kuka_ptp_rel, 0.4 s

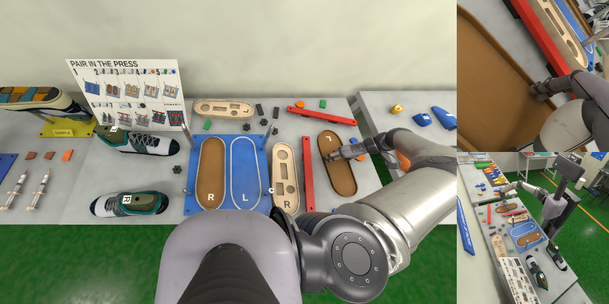R joints 95 70 30 49 -15 -80 -140, 351 -480 815, 1 3 -100, -1 100 3, 77, tips 13 -4 104, 20 85 106, 6 85 106, -9 33 55. Torso joints 793. Base. Head 0 66. Camera 108 -1 1443, 41 0 -91, 0 -100 0

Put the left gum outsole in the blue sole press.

PTP_REL {A1 10.11, A2 3.79, A3 -2.39, A4 5.57, A5 -6.64, A6 -0.44, A7 4.58}
GRIP(80.6)
SET_thumb({thumb_x 0.2, thumb_y -1.9, thumb_z -0.9})
SET_index({index_x 0.9, index_y 2.1, index_z -1.4})
SET_middle({middle_x -0.5, middle_y 4.1, middle_z -1.2})
